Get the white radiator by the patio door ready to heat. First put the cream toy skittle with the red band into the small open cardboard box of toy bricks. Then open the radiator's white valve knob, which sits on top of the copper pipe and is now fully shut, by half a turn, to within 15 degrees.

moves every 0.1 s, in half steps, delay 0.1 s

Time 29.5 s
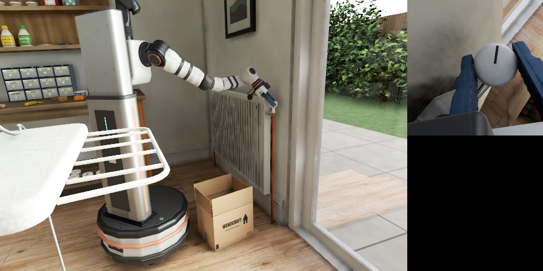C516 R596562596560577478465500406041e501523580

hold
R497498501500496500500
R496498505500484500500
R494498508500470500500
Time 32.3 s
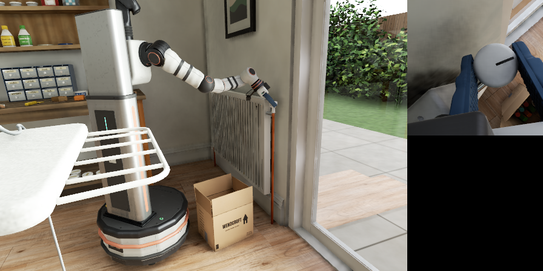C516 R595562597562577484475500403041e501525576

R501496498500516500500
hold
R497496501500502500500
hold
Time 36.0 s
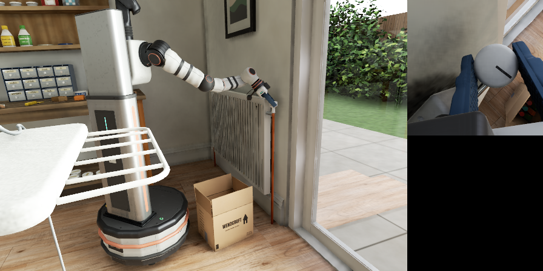C516 R596562597562576480470500405041e501524579

R498498499501506503500
R497498501
hold
R497498501500500500515
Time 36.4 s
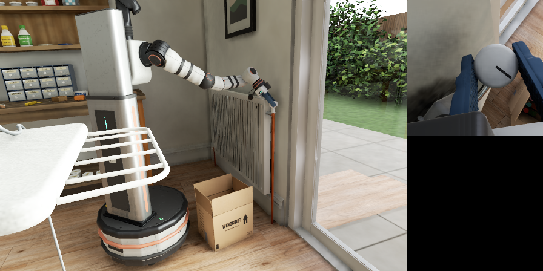C516 R596562596560577478465500406041e502523581

hold
hold
hold
hold
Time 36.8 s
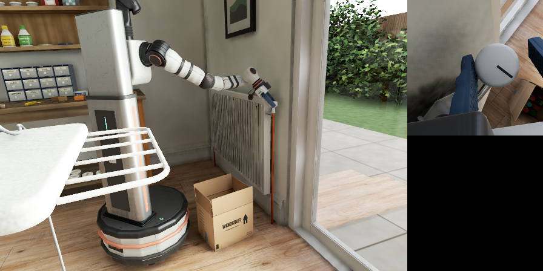C516 R596562597560577478465500406056e502523581

hold
R496496500
R488484508
R476468516500500500516
R464452522
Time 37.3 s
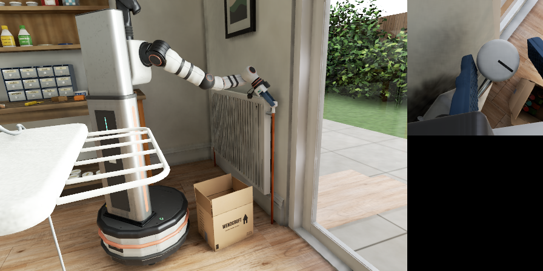C516 R593559599560577478465500406059e501524580

R457444523500500500529
R453438523
R454436521500500500509
R462448518
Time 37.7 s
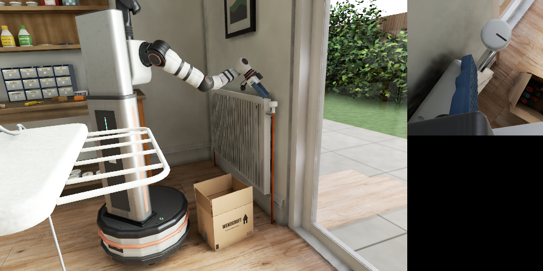C516 R584546604560577477465500406096e500526578

R473464512
R484482506
hold
hold
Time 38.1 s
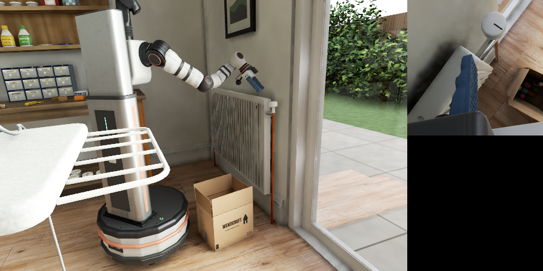C516 R580541606560577477465500406096e499526579

hold
hold
hold
hold
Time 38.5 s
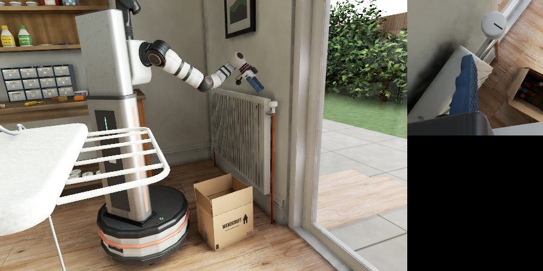C516 R580541606560577477465500406096e499526579

hold
hold
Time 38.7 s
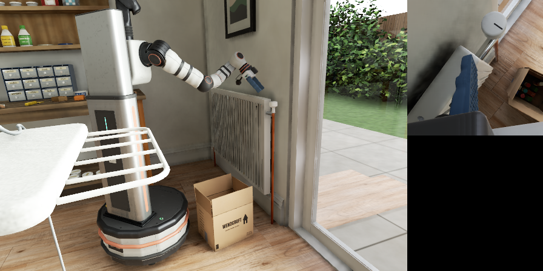C516 R580541606560577477465500406096e499526579

hold
hold
R498498499
done
